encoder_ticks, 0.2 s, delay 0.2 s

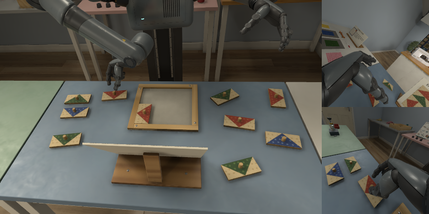R joints 98 54 -110 113 -81 98 48, 372 -204 58, 30 -34 -89, -83 -55 -7, 15, tips 17 24 124, 25 68 125, 6 44 75, -13 40 66. L joints -26 59 47 143 -125 66 -72, 460 311 271, 74 -50 -46, -52 -85 9, 96, tips 17 13 122, 29 -106 124, 6 -107 125, -18 -107 121. Torso joints 625. Camera 1103 20 620, -72 -4 -69, 1 100 -7
3163,2667,800,3335,1129,3164,2596,15,17,24,124,25,68,125,6,44,75,-13,40,66,1754,2723,2588,3674,623,2795,1230,96,17,13,122,29,-106,124,6,-107,125,-18,-107,121,625

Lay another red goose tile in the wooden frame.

3145,2656,794,3321,1123,3153,2601,15,17,24,124,25,69,125,6,44,74,-13,40,66,1754,2724,2587,3674,622,2796,1231,96,17,13,122,29,-106,124,6,-107,125,-18,-107,121,625
